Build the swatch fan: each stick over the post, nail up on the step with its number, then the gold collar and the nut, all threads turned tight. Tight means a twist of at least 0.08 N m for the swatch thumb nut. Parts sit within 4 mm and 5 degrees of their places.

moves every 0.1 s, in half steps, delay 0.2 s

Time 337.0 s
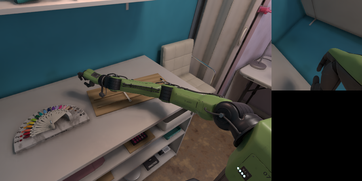C540 R432641431434567534435427520006t518532607i518563608m507543574r490540566e555630412

R532532498497466479500
R528528498495470476500
R525524497495474471500
R522520494496476469500
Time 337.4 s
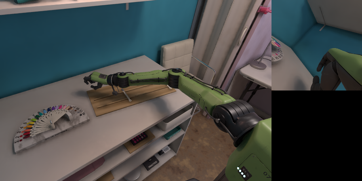C540 R439648430436575517424435502006t518532607i518563608m507543574r490540566e560612419

R519516493496478469500
R516514492496480469500
R517510490496480469500
R515506486497480466500
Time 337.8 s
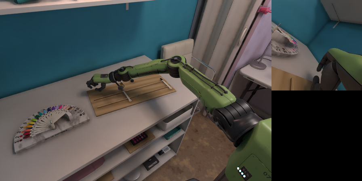C540 R444653429449586506414450490006t518532607i518563608m507543574r490540566e556599417

R515504484497482466500
R515502480497482466500
R516502477497482466500
R516500474499484465500
